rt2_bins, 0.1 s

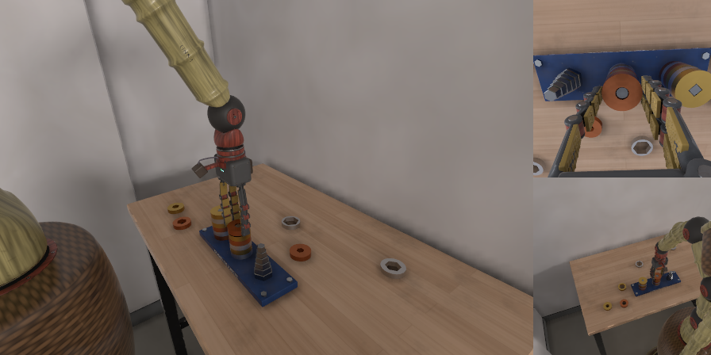R 471 -151 114, 0 0 -100, 31 95 0, 56. Base. Camera 3 -643 533, 70 58 -41, 62 -79 -6

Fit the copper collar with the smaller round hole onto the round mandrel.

0 128 128 127 128 128 128 179 128 128 128
